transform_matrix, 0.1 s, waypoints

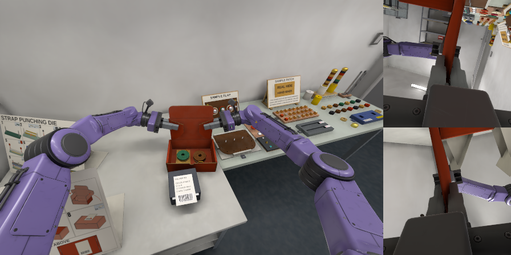R 649 -90 174, -2 97 -26, -100 -2 0, 9. L 652 54 174, -4 -96 -26, 100 -4 0, 9. Base. Head -2 42. Camera 134 -3 633, 74 -3 -67, -4 -100 0
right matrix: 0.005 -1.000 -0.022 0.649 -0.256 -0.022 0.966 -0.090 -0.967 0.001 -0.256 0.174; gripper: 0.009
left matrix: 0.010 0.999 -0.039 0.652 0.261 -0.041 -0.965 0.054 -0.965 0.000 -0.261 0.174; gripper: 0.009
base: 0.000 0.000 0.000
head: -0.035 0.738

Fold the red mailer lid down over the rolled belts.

right matrix: 0.113 -0.993 0.043 0.640 -0.262 0.012 0.965 -0.090 -0.958 -0.120 -0.259 0.173; gripper: 0.000
left matrix: 0.121 0.993 0.018 0.641 0.258 -0.014 -0.966 0.053 -0.959 0.121 -0.258 0.173; gripper: 0.000
head: -0.039 0.739
